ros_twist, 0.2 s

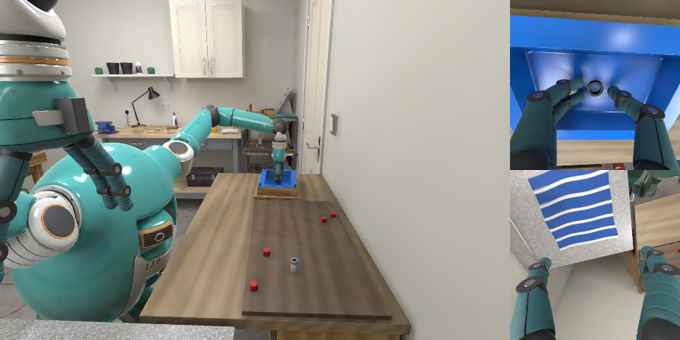R 300 -366 310, 0 0 -100, 0 100 0, 126, tips 0 -75 146, 12 74 147, -12 74 147. L 369 565 44, 0 -3 -100, 13 -99 3, 34, tips 0 27 146, 12 -24 147, -12 -24 147. Base. Camera 557 -568 454, -24 92 -30, 97 25 0

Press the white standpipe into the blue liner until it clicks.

right_twist: {linear: {x: 0.000, y: 0.000, z: 0.000}, angular: {x: 0.00, y: 0.00, z: 0.00}}
right_gripper: {position: 0.126}
right_thumb: {thumb_x: 0.000, thumb_y: 0.000, thumb_z: 0.000}
right_index: {index_x: 0.000, index_y: 0.000, index_z: 0.000}
right_middle: {middle_x: 0.000, middle_y: 0.000, middle_z: 0.000}
left_twist: {linear: {x: -0.001, y: 0.001, z: 0.016}, angular: {x: 0.00, y: 0.00, z: 0.00}}
left_gripper: {position: 0.033}
left_thumb: {thumb_x: 0.000, thumb_y: -0.010, thumb_z: 0.001}
left_index: {index_x: 0.000, index_y: 0.000, index_z: 0.000}
left_middle: {middle_x: 0.000, middle_y: 0.000, middle_z: 0.000}
cmd_vel: {linear: {x: 0.000, y: 0.000}, angular: {z: 0.00}}
